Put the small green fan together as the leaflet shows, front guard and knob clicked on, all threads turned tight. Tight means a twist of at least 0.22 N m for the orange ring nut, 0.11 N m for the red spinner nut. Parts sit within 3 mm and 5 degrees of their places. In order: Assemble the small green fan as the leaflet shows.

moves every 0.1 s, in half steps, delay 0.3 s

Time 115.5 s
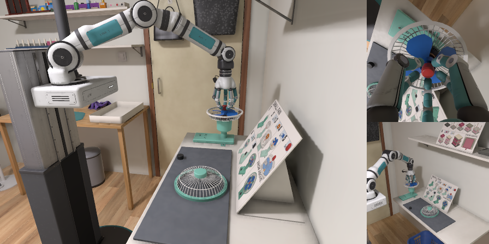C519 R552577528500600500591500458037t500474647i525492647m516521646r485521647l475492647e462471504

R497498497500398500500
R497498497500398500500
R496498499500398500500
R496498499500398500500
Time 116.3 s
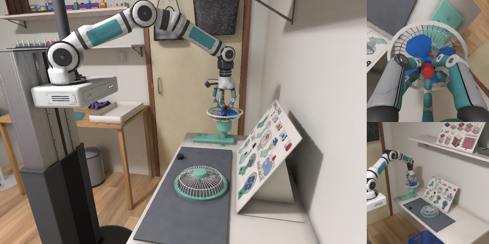C519 R552577528500600500544500590037t500474647i525492647m516521646r485521647l475492647e462471504

R497498497499398498500
R498496499499398498500
R496496499500398500500
R498498499500398500500t500501500r500499500
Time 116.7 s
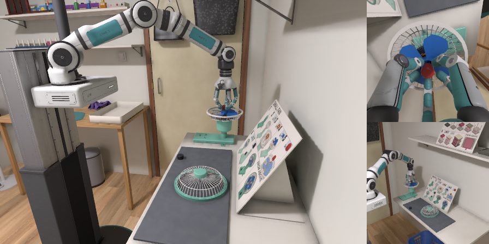C519 R552577528500600500469500595037t500474647i525492647m516521646r485521647l475492647e462471504

R498498499500398500500t500504500i497501500m498497500r503496500l504501500
R498498499500398500500t500505500i495501500m497496500l505502500
R497498497500414500500t500505500r503495500
R497498497500454500500t500505500i495502500m497496500r503495500l505502500
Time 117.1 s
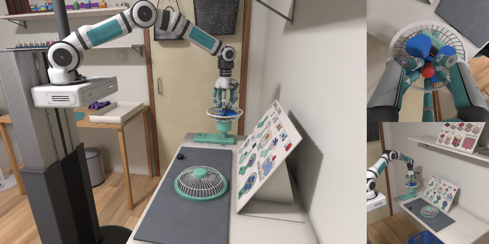C519 R552577528500600500411500546036t500475647i525492647m516521646r485521647l475492647e462471504

Ri495502500m497496500r503495500l505502500
Rt500500499i495502500m497496500r501499499l505502500
Ri499500500m497496500l501500499
Rt500510495i489504494m493491494r509489493l512504493
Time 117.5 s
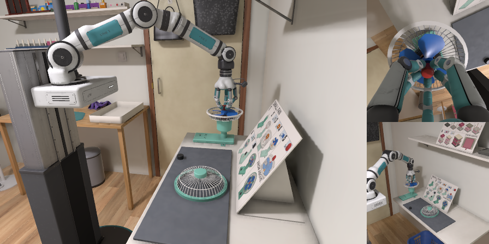C519 R552577528499600500400499498025t500480647i519493647m512517647r487517648l480494647e462472504

Rt500520490i477508484m486481485r516478484l524508484
R498498499502516499500t500527484i467511474m480473474r522470474l534511474
R498496499502556499500r520471475
R498496499500588500500r519470475l533509475
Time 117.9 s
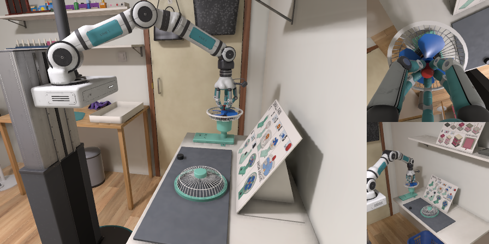C519 R552577528499600500400499498022t500480646i518494647m511514647r489516647l481494647e462472504

R498496499500600500500i469512476m481474476r518470475
R498496499500602500500
R498496499500602500500
R498496499500602500500
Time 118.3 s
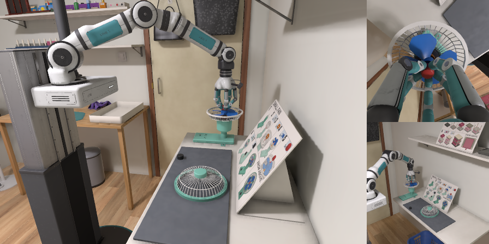C519 R552577528500600501410499544020t500482646i516494646m510514646r490516646l482495646e462471504

R498496499500602500500
R498496499500602500500r517469475
R498496499500602500500
R497496497500602500500
